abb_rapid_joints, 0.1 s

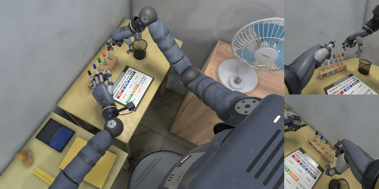R joints 47 22 -7 83 50 -93 -17, 635 -233 184, -4 15 -99, 83 55 4, 40, tips 15 9 116, 15 85 116, 6 43 75, -10 40 66, -21 39 59. L joints 55 24 -85 109 -25 -55 125, 549 -97 171, 46 -70 -54, -83 -13 -54, 0, tips 64 -95 80, 23 -69 99, 5 -72 105, -12 -67 100, -30 -60 86. Torso joints 642. Base. Camera 192 112 869, 28 -34 -90, -72 -70 4
T_ROB_R: MoveAbsJ [46.8,22.0,-7.4,83.1,49.7,-93.5,-16.6], vmax, fine, tool0;
T_ROB_R: g_MoveTo 39.7;
T_ROB_R: Set_thumb [15.4,9.1,115.7];
T_ROB_R: Set_index [15.2,84.5,116.1];
T_ROB_R: Set_middle [6.1,43.1,74.5];
T_ROB_R: Set_ring [-9.7,40.2,65.7];
T_ROB_R: Set_little [-21.4,38.7,59.5];
T_ROB_L: MoveAbsJ [54.9,24.3,-84.9,109.4,-25.0,-54.7,124.5], vmax, fine, tool0;
T_ROB_L: g_MoveTo 0.0;
T_ROB_L: Set_thumb [64.0,-95.3,79.8];
T_ROB_L: Set_index [23.1,-69.3,99.4];
T_ROB_L: Set_middle [4.8,-71.9,104.6];
T_ROB_L: Set_ring [-12.4,-67.1,99.7];
T_ROB_L: Set_little [-30.0,-59.6,85.7];
Set_torso [641.9];
Set_base [0.0,0.0,0.0];

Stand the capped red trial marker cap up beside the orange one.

Stop;
